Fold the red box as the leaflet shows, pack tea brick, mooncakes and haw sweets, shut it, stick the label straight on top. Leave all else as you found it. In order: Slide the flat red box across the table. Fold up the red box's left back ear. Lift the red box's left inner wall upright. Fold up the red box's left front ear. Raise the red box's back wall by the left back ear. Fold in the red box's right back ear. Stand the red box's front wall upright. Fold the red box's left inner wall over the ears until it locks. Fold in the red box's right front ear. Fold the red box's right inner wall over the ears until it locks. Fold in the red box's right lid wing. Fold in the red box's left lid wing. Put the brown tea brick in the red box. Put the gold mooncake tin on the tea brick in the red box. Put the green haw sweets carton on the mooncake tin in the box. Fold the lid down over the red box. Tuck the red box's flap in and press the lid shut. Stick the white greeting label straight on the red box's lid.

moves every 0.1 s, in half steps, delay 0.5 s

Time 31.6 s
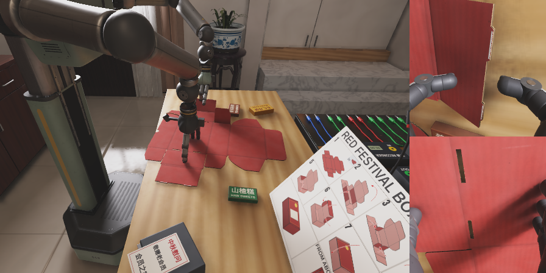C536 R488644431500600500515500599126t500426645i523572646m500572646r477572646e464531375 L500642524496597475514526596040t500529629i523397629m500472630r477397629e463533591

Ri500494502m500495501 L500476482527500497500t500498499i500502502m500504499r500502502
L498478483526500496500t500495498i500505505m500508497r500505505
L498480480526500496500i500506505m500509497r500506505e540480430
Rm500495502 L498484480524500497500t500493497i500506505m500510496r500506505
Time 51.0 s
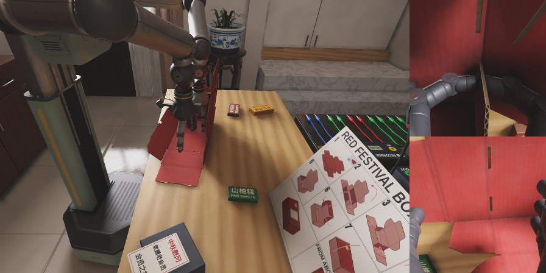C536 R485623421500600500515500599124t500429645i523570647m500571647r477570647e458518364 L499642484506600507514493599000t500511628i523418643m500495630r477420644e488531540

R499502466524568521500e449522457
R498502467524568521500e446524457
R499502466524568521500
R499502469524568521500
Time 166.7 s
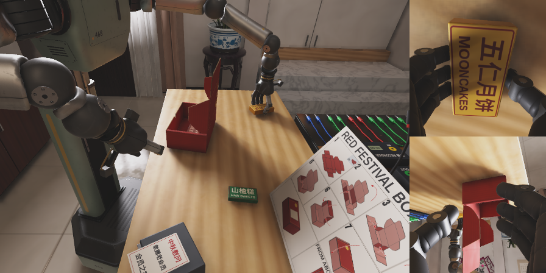C536 R465600373525577559408500539041t500469645i523528647m500529646r477528647e375527314 L574639511500600500534500406051t500536645i523466646m500466646r477466646e510534530

L484412503
L490410501
L496416501
L500448500
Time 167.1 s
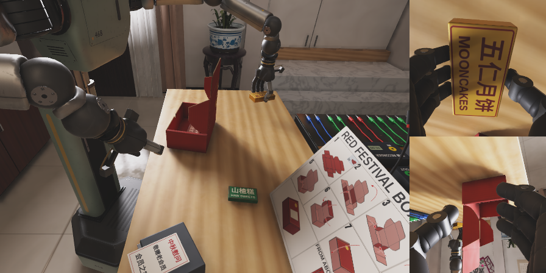C536 R465600373525577559408500539041t500469645i523528647m500529646r477528647e375527314 L571622511501600500534500406051t500536645i523466646m500466646r477466646e508523538

hold
hold
hold
hold
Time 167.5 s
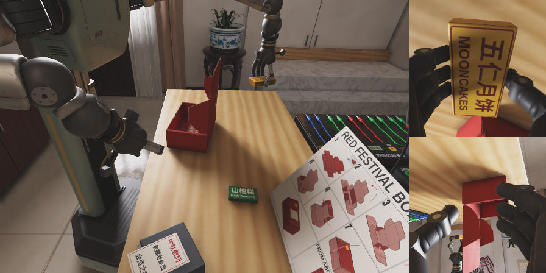C536 R465600373525577559408500539041t500469645i523528647m500529646r477528647e375527314 L569602511501600500533499406051t500536645i523466646m500466646r477466646e505512544

hold
L456482496503482497500e484478525
L416468489506466498500e467462550
L397460489507462496500e463456549
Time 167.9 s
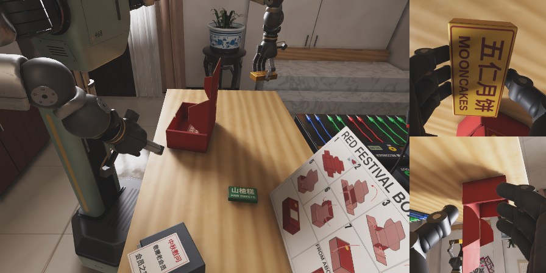C536 R465600373525577559408500539041t500469645i523528647m500529646r477528647e375527314 L569598511500600500533500406051t500536645i523466646m500466646r477466646e505509543

L399462491507460496500e467454535
L402464488506460498500e470458527
L406466487506462498500e473460518
L403464487506460498500e474456510
L403464490507460499500e474452501
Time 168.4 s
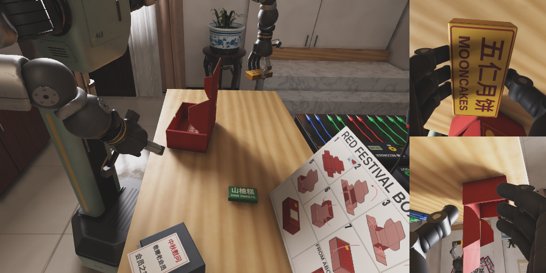C536 R465600373525577559408500539041t500469645i523528647m500529646r477528647e375527314 L561596510501600502545501411051t500536645i523466646m500466646r477466646e501505549

L402464488507462499500e476454500
L403464487506462498500e475452493
L402464488506460498500e474450491
L405468486506462498500e476448482
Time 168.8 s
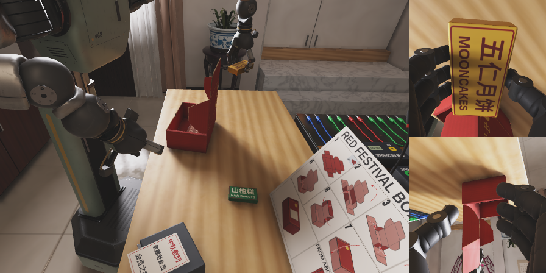C536 R465600373525577559408500539041t500469645i523528647m500529646r477528647e375527314 L539588508503600508569503428051t500536645i523466646m500466646r477466646e493495557

L419484465501468499500e490460471
L435502445496476498500e511482464
L451520426492484499500
L460532418487488501500
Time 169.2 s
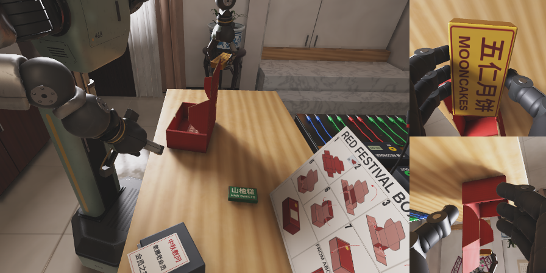C536 R465600373525577559408500539041t500469645i523528647m500529646r477528647e375527314 L518580505503599513587504451051t500536645i523466646m500466646r477466646e487485558

L465540419486490499500
L468548422486492499500
L477564435490496501500
L485580447493500501500
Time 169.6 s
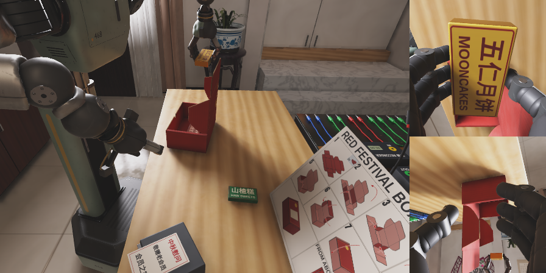C536 R465600373525577559408500539041t500469645i523528647m500529646r477528647e375527314 L500577498502599515596502473051t500536645i523466646m500466646r477466646e485477553

L490586453493500501500
L493588456493500501500
L493588458e536562438
L494590460496500501500e531564441
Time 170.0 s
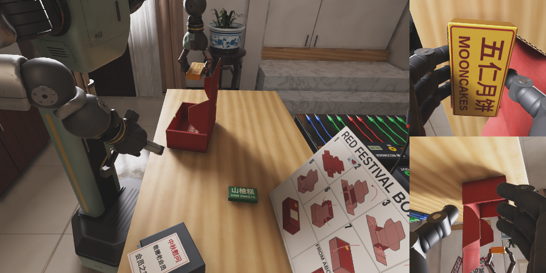C536 R465600373525577559408500539041t500469645i523528647m500529646r477528647e375527314 L493586480502600507598499481051t500536645i523466646m500466646r477466646e494480541

L503592468496500501500e526570453
L511590479
L509576489e515572481
L503554497e510566499
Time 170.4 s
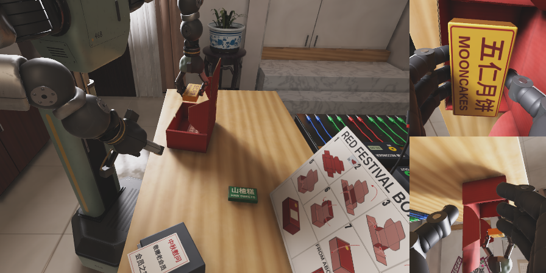C536 R465600373525577559408500539041t500469645i523528647m500529646r477528647e375527314 L490605468501600502598500482051t500536645i523466646m500466646r477466646e504493527

L499544501
L499536501
L499522501
hold
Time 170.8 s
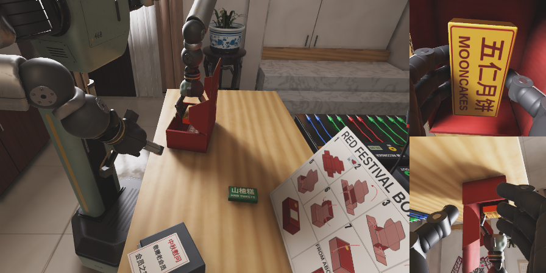C536 R465600373525577559408500539041t500469645i523528647m500529646r477528647e375527314 L491626461499600501598501482051t500536645i523466646m500466646r477466646e510508515

hold
hold
R525504504490476495500t500498500i500502500m500502500r500502500 L500500503t500492499i500504500m500504500r500504500
R552510505481452488500 L500494503t500497500i500501500m500501500r500501500
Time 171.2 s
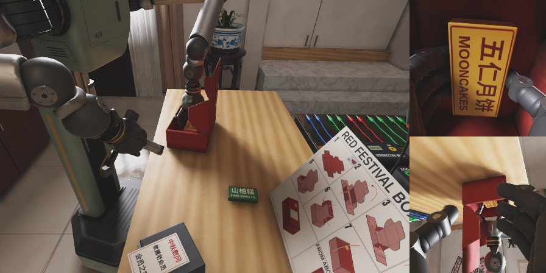C536 R465600373525577559408500539041t500469645i523528647m500529646r477528647e375527314 L492637460500600500598500482051t500536645i523466646m500466646r477466646e511519514

R568512507477444486500t500496500i500504500m500504500r500504500 L501468501t500501500i500499500m500499500r500499500
R566512505477444486500t500499500i500502500m500502500r500502500 L498438504
R560510508477444486500t500496500i500504500m500504500r500504500 L489418512t500501500i500499500m500499500r500499500
R558510508477444486500t500498500i500502500m500502500r500502500 L481416517t500501500i500499500m500499500r500499500
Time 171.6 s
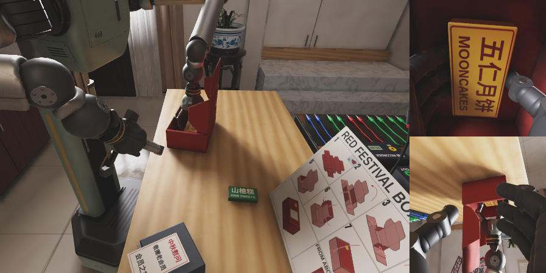C536 R465600373524577559407500537041t500469645i523528647m500529646r477529647e375527314 L491637460500600500598500482051t500536645i523466646m500466646r477467646e511520514

R558510508477444486500t500495500i500505500m500505500r500505500e619470531 L464428516t500503500i500497500m500497500r500497500e488446516
R559512506478446487500t500498500i500501500m500501500r500501500 L450444513t500506500i500494500m500494500r500494500
R562512507477444486500t500496500i500504500m500504500r500504500 L432456507
R560514508477444486500t500498500i500501500m500501500r500501500 L425466502r500496500
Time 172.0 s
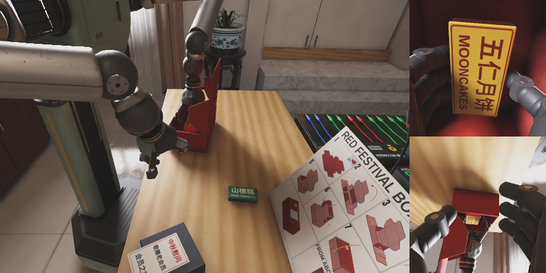C536 R480604373508585553401513494047t500467645i523531647m500532646r477531647e401523312 L492629460500600500598500482054t500537645i523465647m500465647r477465646e511515516

R560512508477444486500t500495500i500505500m500505500r500505500 L452482503
R559512506477446486500t500498500i500502500m500501500r500501500 L483494502
R558512508477446486500t500496500i500505500m500504500r500504500
R559512506477444486500t500498500i500501500m500501500r500501500
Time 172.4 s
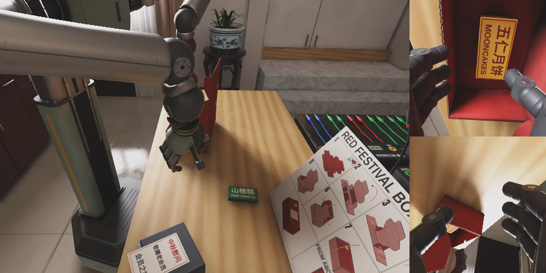C536 R493607374497592539414518451053t500464645i523535647m500535646r477535646e426518318 L483614463500600500598500482061t500540645i523461647m500461647r477462646e509504520

R559512506477444486500t500495500i500504500m500505500r500505500e563480565
R559516506478446485500t500498500i500501500m500502500r500502500e557484564
R565528507485460489500t500496500i500504500m500505500r500505500
R573544504492478494500t500495500i500505500m500505500r500505500
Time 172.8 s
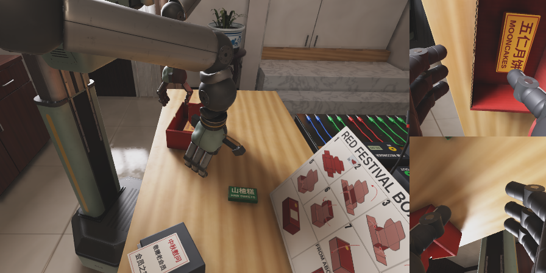C536 R506610374493598520445513418059t500461645i523538647m500538646r477538646e445513330 L474611463500600500598500482065t500543645i523459647m500459647r477459646e508501516

R579558502495490497500t500495500i500505500 L500500500
R576558502
R547536501
R514510501
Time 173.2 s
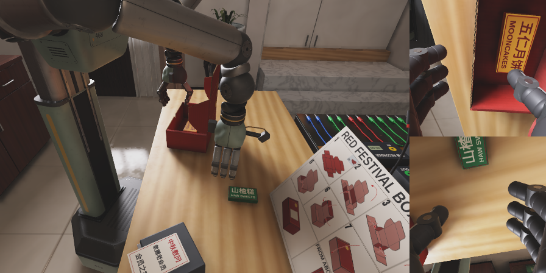C536 R520614375498600503483502401066t500458645i523541647m500541646r477541646e459509343 L474611464500600500598500482066t500543645i523459647m500459647r477459646e508501516

hold
hold
hold
hold
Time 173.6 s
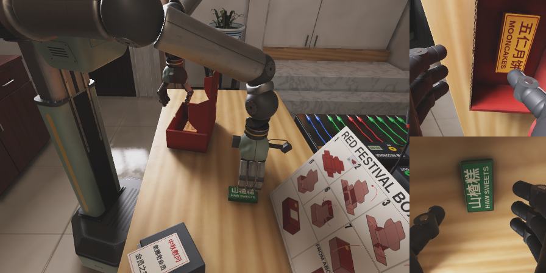C536 R536626375499600500490499400074t500453645i523545647m500545646r477545647e471517358 L475611463500600500598500482066t500543645i523459647m500459647r477459646e508501516

hold
R497498500 L500500500
hold
hold
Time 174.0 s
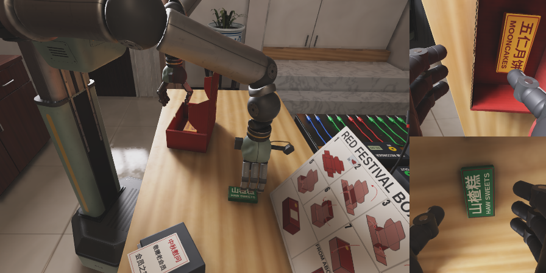C536 R537626375500600499490499401075t500453645i523545647m500545646r477545647e472519360 L474611463500600500598500482066t500543645i523459647m500459647r477459646e508501516

hold
R485532498t500501500i500499500m500499500
R473564497t500502500i500498500m500498500r500498500
R476564497t500503500i500499500
